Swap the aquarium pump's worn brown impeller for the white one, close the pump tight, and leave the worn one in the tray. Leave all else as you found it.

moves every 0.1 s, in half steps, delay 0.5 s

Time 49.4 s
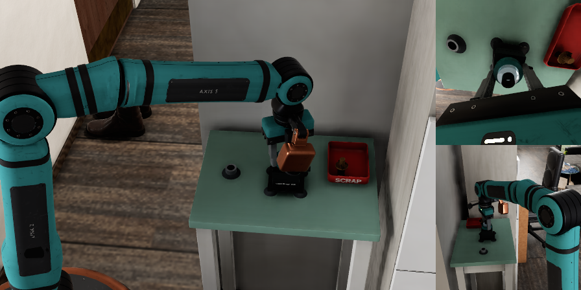C542 R527749511500600500597500523057

R498498500500468500500
R498498500500436500500
R498498500500404500500
R498498500500384500500
R498496500500374500500
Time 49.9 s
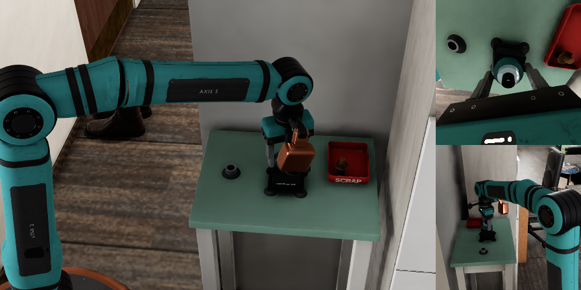C542 R527749511500600500597500524069

R498496500500370500500
R498496500500370500500
R498498498500370500500
R498498498500370500500
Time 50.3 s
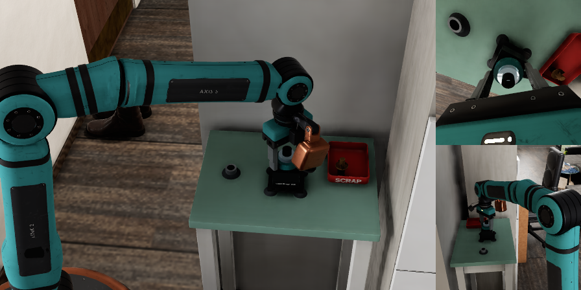C542 R527750512500600500572500569069

R498498498502370500500
R498498500502370500500
R498498500502370500500
R498498500500370500500
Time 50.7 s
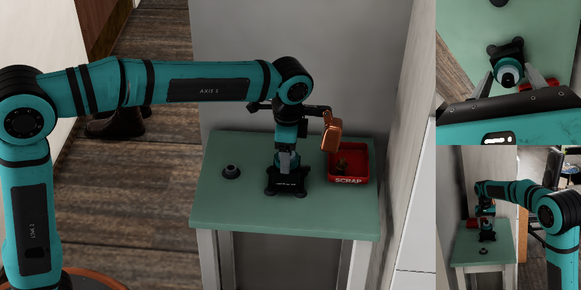C542 R527749512500600499499501600069

R498498500500370500500
R500498500500370500500
R500498500500370500500
R498496500500370500500
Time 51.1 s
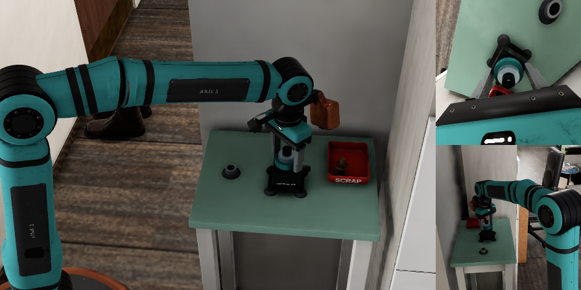C542 R527750511500600500426500568069

R498496500500372500500
R498496500500384502500
R498498500500402502500
R498500500500438502500
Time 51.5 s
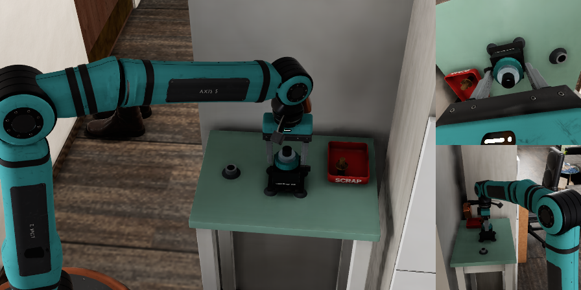C542 R527750512500600500400500492069

R498498500500470500500
hold
R498498500500500500460
R498498500500502500460
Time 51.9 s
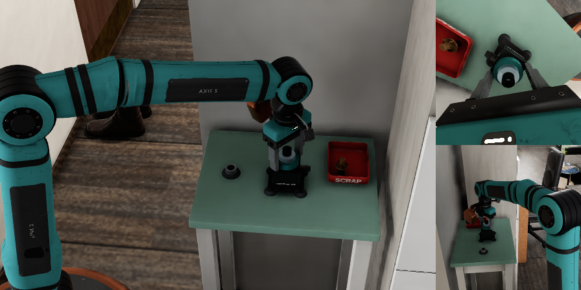C542 R527749512500600500432500427069

R498498498500502500460
R498498498500500500490
R498498498500504500490
R498498500500522500490
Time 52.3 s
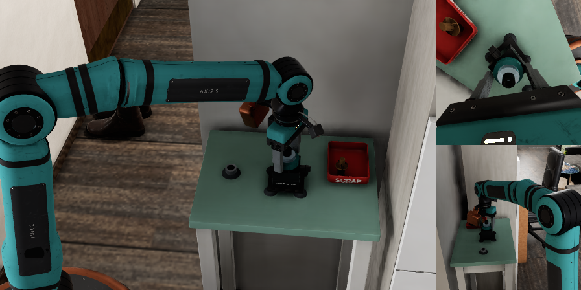C542 R527749512500600500442500418058

R498498500500548500500
R498498500500580500500
R498498500500606500500
R498498498500620500500
R498498498500626498500
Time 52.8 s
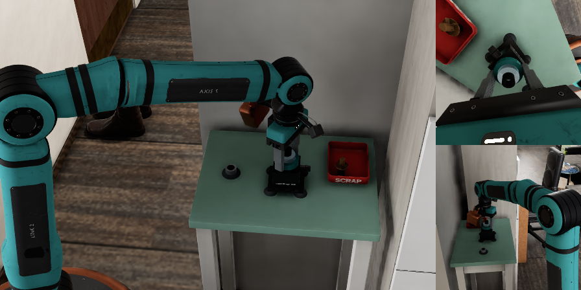C542 R527749512500600500441500419057

R498498498500626498500
R498498498500626500500
R498498498500626500500
R498498498500626500500
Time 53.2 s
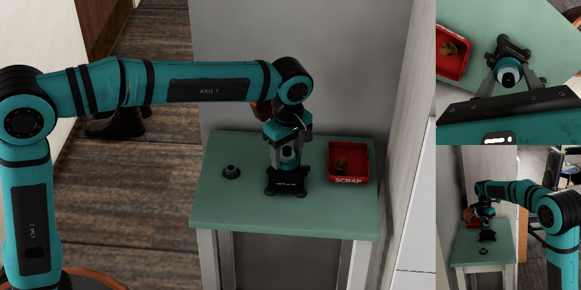C542 R527750512500600500409500460057

R498498500500626500500
R498498500500626500500
R498498500498628500500
R498498500498628500500
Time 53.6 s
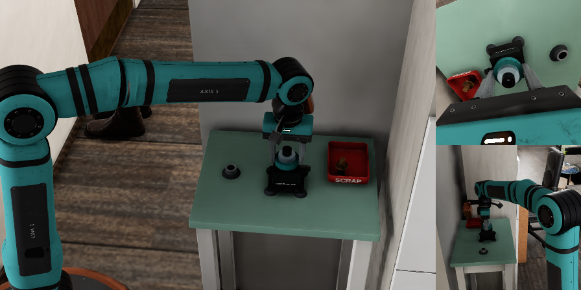C542 R527750512500600500407500537057

R498498500500626500500
R498498500500626500500
R498498500498626500500
R498498500498626500500
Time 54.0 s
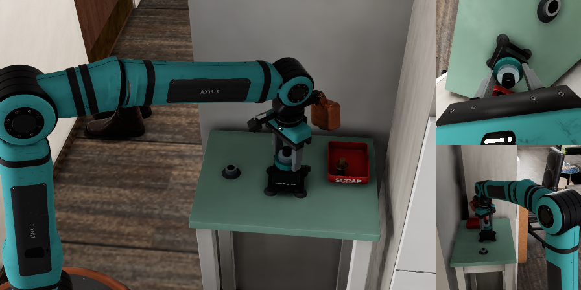C542 R527750512500600500461500592057

R498498500500626500500
R498498500500626500500
R498498500500628500500
R498498500500624500500
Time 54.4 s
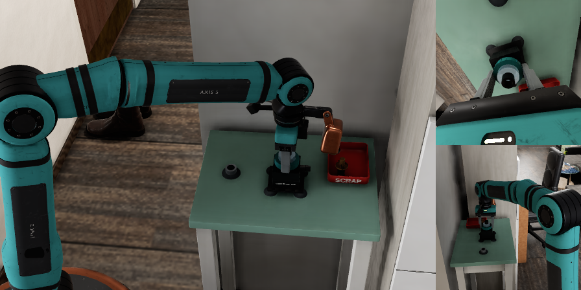C542 R527750511500600500539500592057

R498498500500604500500
R498498500500580500500
R498498500500546500500
hold
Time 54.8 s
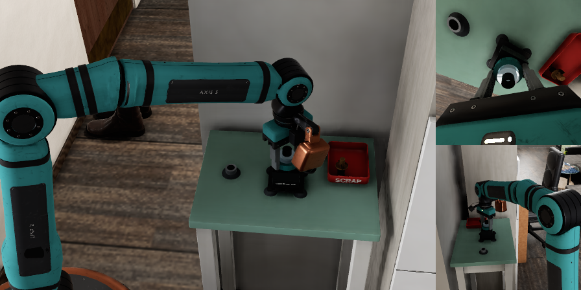C542 R527750511500600500593500536057

hold
hold
R498498500500500500511
hold
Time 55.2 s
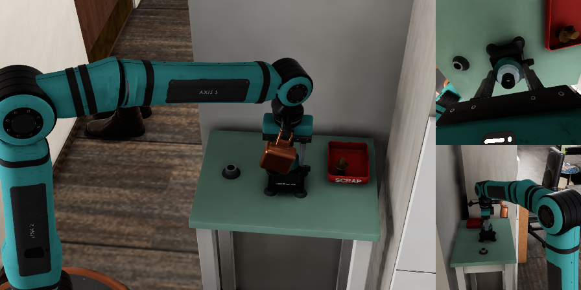C542 R527750511500600500597500475057

hold
hold
R498498500500496500500
R498498500500468500500
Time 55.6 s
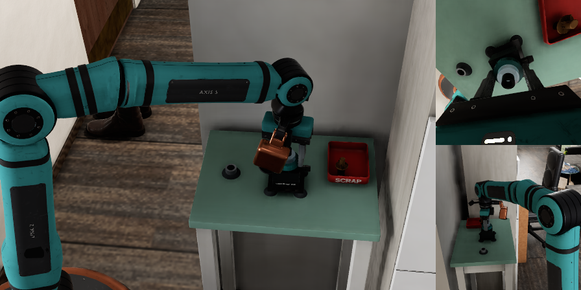C542 R527750511500600500596500471063

R498498500500436500500
R498496500500402500500
R498496500500384500500
R498498500500374500500
R498498500500370500500
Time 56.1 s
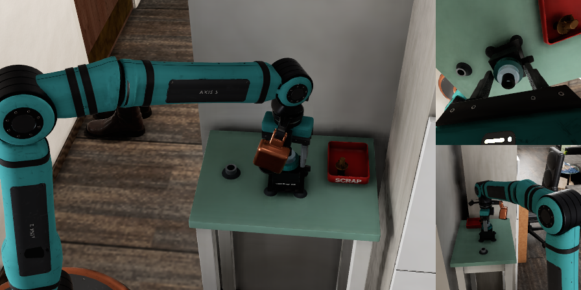C542 R527750511500600500596500473068

R498498500500370500500
R498496500500370500500
R498498500500370498500
R498498500500370498500
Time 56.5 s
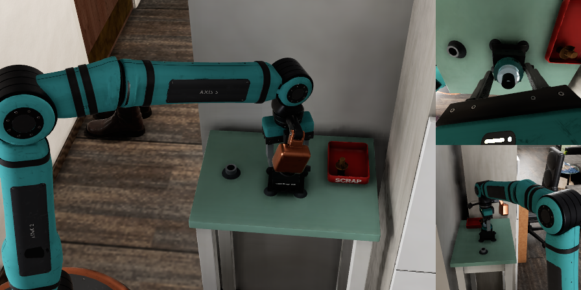C542 R527750511500600500595500533068

R498498500500370500500
R500496500500370500500
R500498498502370500500
R498498498502370500500
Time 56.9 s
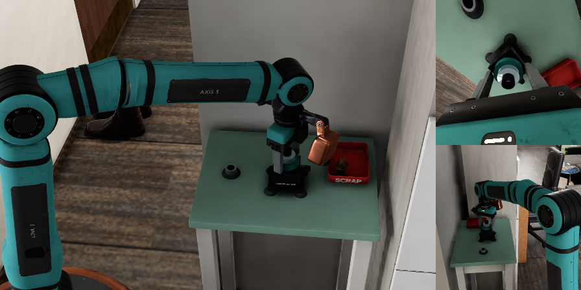C542 R527750512500600500541501591068

R498498498500370500500
R498498500500370500500
R498498500500370500500
R498498500500372500500
